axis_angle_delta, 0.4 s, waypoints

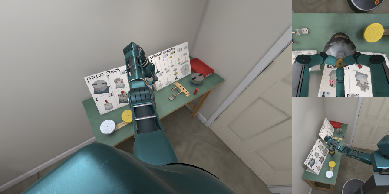R 454 439 263, 0 0 -100, -75 67 0, 20, tips 0 -18 137, 15 9 137, -16 10 137. Base. Head 46 52. Camera 82 54 825, 42 44 -79, 72 -69 0

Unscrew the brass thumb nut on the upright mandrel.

position: 0.0 0.0 0.0; rotation: -0.10 -0.06 -0.99 0.2; gripper: 0.3; thumb: 0.0 0.7 -0.5; index: -1.0 -0.6 -0.7; middle: 1.0 -0.6 -0.8
base: 0.0 0.0 0.0
